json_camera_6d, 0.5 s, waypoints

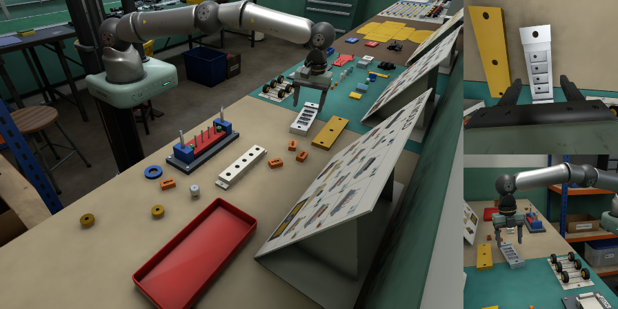R 258 -167 933, 0 78 63, -88 -29 36, 74. Camera 516, 0 -78 -63
{"arm": {"position": [0.258, -0.167, 0.933], "rotation": [-0.467, 0.553, -0.690, -0.884, -0.295, 0.362], "gripper": 0.074}}

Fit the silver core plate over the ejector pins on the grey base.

{"arm": {"position": [0.260, -0.130, 0.964], "rotation": [-0.460, 0.559, -0.690, -0.888, -0.287, 0.360], "gripper": 0.074}}
